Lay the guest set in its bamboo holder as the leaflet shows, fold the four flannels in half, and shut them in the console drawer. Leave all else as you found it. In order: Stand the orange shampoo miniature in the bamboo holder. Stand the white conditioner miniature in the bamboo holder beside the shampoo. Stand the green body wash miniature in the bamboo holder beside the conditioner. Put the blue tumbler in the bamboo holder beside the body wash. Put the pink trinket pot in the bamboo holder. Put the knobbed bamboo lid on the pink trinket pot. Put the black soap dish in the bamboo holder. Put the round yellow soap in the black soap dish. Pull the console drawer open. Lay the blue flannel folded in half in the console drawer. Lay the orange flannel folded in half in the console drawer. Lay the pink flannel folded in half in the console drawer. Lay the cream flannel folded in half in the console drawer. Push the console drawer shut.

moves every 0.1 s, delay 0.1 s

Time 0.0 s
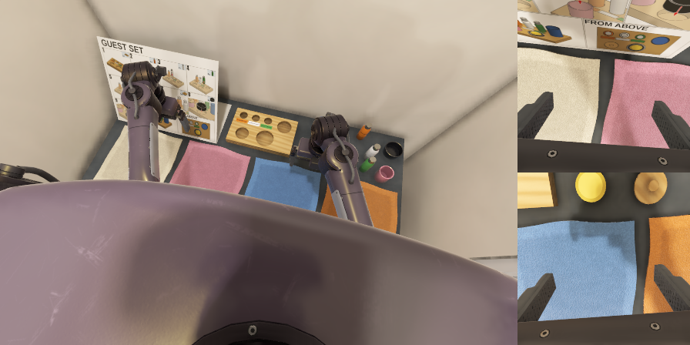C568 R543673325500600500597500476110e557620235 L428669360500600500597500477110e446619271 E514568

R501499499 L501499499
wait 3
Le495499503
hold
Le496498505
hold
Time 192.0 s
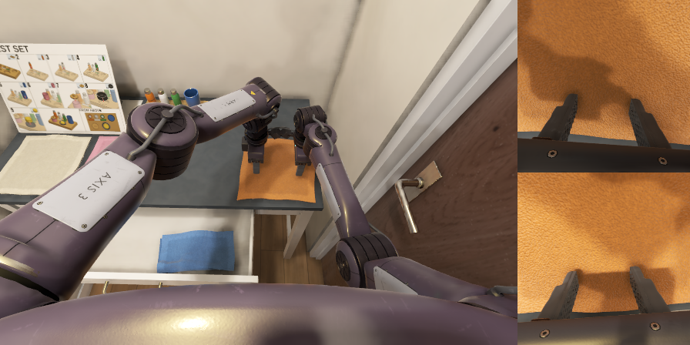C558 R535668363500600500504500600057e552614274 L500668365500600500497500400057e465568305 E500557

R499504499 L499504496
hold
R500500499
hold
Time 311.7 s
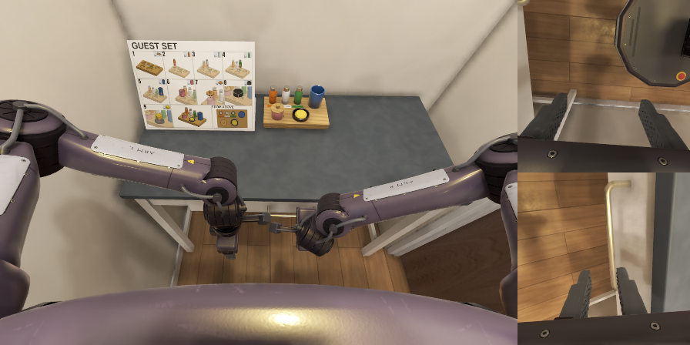C557 R533678316501588548501452588031e598571297 L484668299500600499499499400085e418564304 E500557

R502489474500500500540
R502491477501500500540 L500500499501500500513
R501493481501500500535e502501498
R501495486e501500499 L500500499500500500500
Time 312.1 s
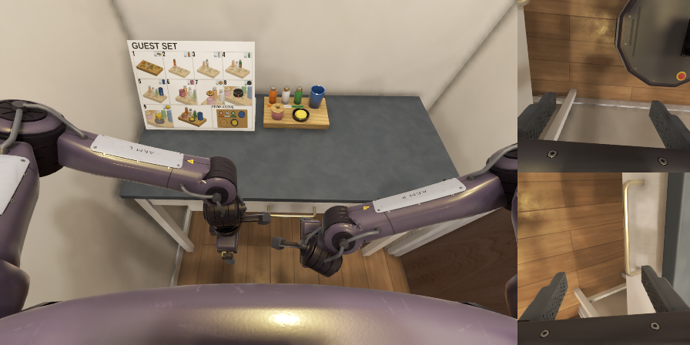C557 R534673305500588548501452588089e602572294 L484667299500600500499500400110e418564304 E500557

R501497493e501500498
R500499497e500501499
Re500501500
hold
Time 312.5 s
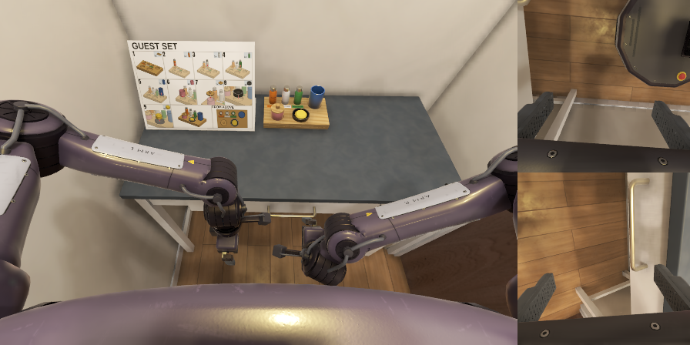C557 R535672302501587549501451587110e602572294 L484668299500600500499500400110e418564304 E500557

hold
hold
L499499499
hold
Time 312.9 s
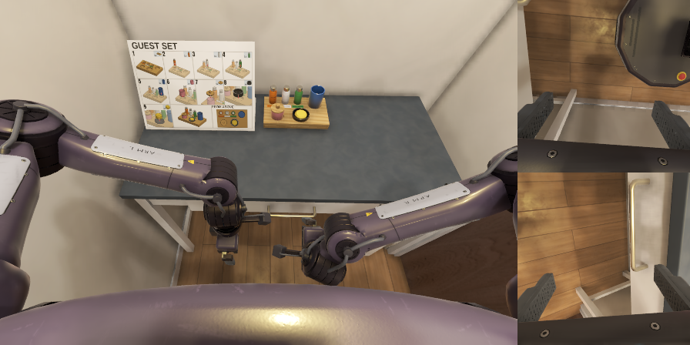C557 R535672302501587548501452587110e602572294 L484668299500600500499500400110e418564304 E500557

L499500499
L499500499
hold
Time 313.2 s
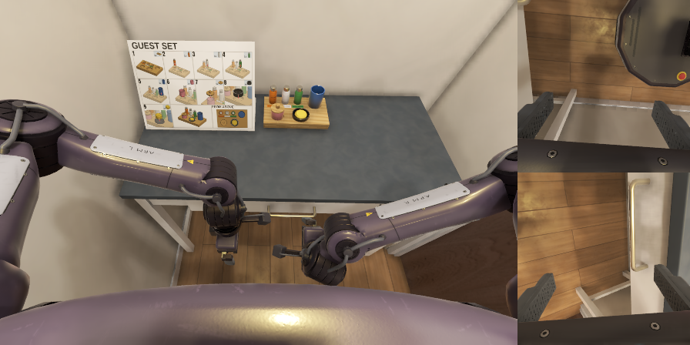C557 R535672302501587548501452587110e602572294 L484667299500600500499500400110e418564304 E500557

hold
hold
hold
hold
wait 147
done
